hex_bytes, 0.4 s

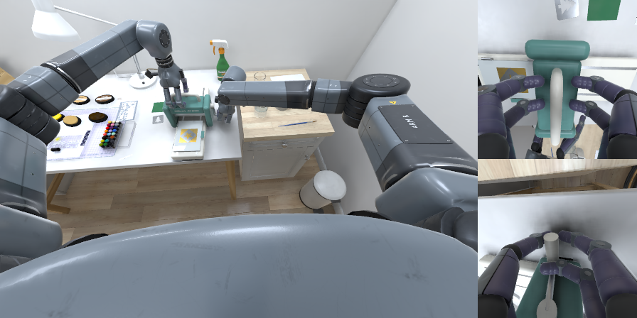R -89 635 603, -27 94 19, 3 21 -98, 7, tips 22 -15 176, 22 11 176, -22 -20 144, -22 -98 172. L -271 526 597, 0 100 0, -3 0 100, 40, tips 22 30 156, 22 -30 156, -22 -30 156, -22 30 156. Camera 1560, 0 88 48, 100 0 0

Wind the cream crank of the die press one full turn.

789A2E63B800800800FFF7F28C07A58008008008007C87B98008008007FF800800800800800B8A8008008008008008008008008008007FE80D
